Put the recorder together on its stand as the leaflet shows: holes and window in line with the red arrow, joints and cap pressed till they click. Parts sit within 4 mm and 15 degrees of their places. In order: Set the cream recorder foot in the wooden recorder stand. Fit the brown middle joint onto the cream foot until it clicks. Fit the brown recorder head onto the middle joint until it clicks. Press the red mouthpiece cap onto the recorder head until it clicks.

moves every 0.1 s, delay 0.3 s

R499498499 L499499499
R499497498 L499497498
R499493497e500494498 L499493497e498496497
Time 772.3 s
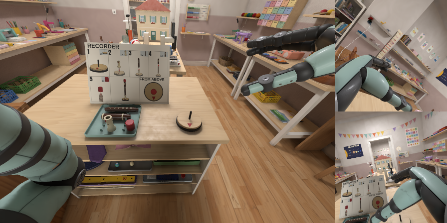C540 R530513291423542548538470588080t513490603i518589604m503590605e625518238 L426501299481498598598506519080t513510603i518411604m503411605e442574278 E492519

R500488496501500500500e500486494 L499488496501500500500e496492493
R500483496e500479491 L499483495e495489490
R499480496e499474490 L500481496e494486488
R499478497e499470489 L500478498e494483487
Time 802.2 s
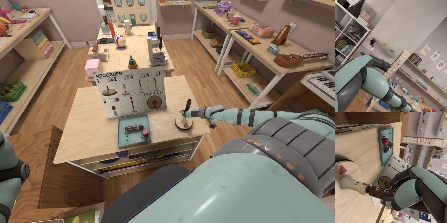C553 R529644356486569571401497484016t512524604i518552605m503553605e612578295 L376508302440499580580506560080t513510603i518411604m503411605e405579259 E467552

R501507500499500502500t505530487i499483493
R501506500
R501505500t507529487m501487494
hold
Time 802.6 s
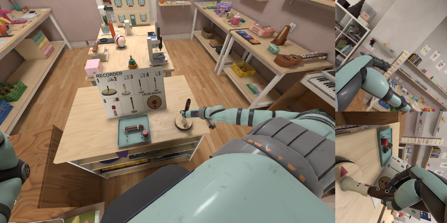C553 R529645356484570570401493484015t510525604i518551605m503554605e612579296 L376508303440498580580506560080t513510603i518411604m503411605e405579259 E467552

hold
R501499499500500499500t506523491i498488495m501490496
R500497498500500498500t502508498i499496499m501496499
Rt499499500i500501500m500501500
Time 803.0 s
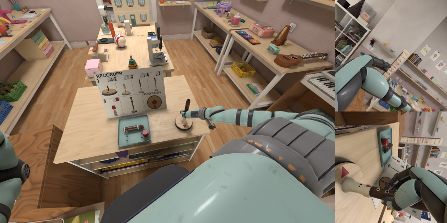C553 R529646356484570570402493484014t510525604i520550604m502554605e611579296 L376508303440499580580506560080t513510603i518411604m503411605e405579259 E467552

Rt499499500i500501500
Rt499499500i500502500m500502500
R500498498t500499500i500502500m500502500
Rt500495500i500506500m500505500
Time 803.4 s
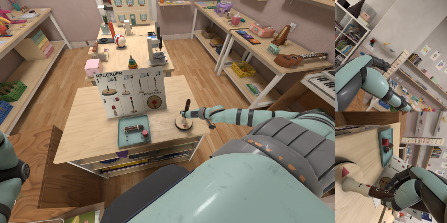C553 R529646356485570570401494484018t510523604i520552605m502555606e611579295 L376508303440499580580506560080t513510603i518411604m503411605e405579259 E467552

Rt501493500i499508500m500507499
Rt502495500
Ri499504500m501503500
R500497498i499502500
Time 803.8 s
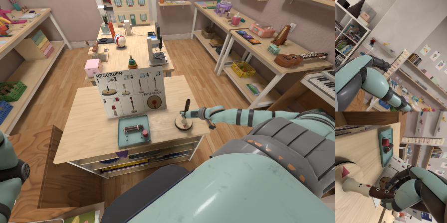C553 R529646356485570570401494484028t510519604i520558605m502560605e611579295 L376507302440498580580506560080t513510603i518411604m503411605e404578259 E467552

R501488492
R502478485t501497500i499503500m500502500
R498474480498502502500t501493500i499507500m500506500
R491474480495506505500
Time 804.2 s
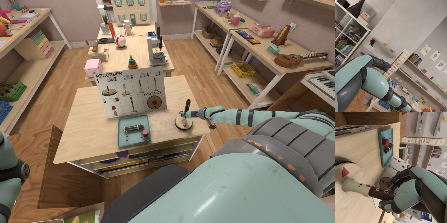C553 R529645355485570570401494484033t512516604i518562605m503563605e612579295 L376508302440499580580506560080t513510603i518411604m503411605e405579259 E467552

R481481486488512510500
R472489492482517514500
R465495495480519516500
R461499497479519517500
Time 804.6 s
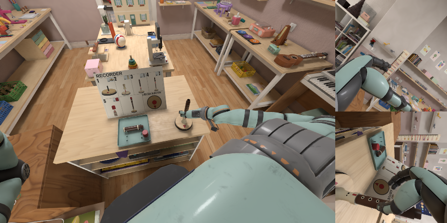C553 R527635348486574566401488492045t513511604i517568605m503568605e615576290 L376507302440498580580506560080t513510603i518411604m503411605e404579259 E467552

R459502498479518517500
R458504498479517517500
R457505499479517518500
R456508500478517518500e446540486
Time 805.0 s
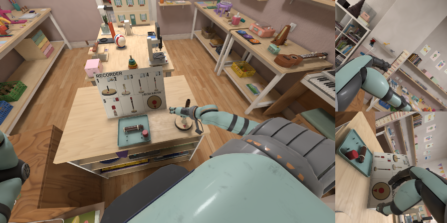C553 R509635345481589542411466531047t513510604i517569605m503569605e602600284 L376508303440499580580506560080t513510603i518411604m503411605e405579259 E467552

R456510500478517518500
R455512501477516517500
R454514501477515517500
R454516501477515517500e450513494
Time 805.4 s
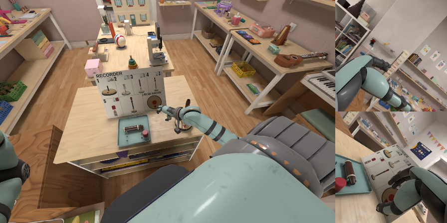C553 R492639345466592520431461560047t513510604i517569605m503569605e585614281 L376508302440499580580506560080t513510603i518411604m503411605e405579259 E467552

R454519502477515517500e460507504
R455521502476515517500e468502512
R460523501477513515500e473500515
R466524500480511513500e478498515
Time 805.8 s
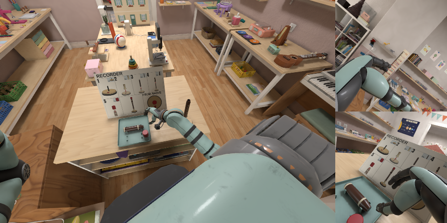C553 R468647345442581496460476588047t513510604i517569605m503569605e558624278 L376508302440499580580506560080t513510603i518411604m503411605e405579259 E467552

R476522499487508509500e485497514
R485517499494504504500e491497511
R494509499498502501500e496498507
R500502500e499499503
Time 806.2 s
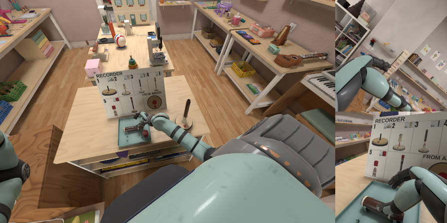C553 R451657345426565484477498597047t513510604i517569605m503569605e548623284 L376508302440499580580506560080t513510603i518411604m503411605e405579259 E467552

R502499500e500500501
hold
R500500499
R494507498
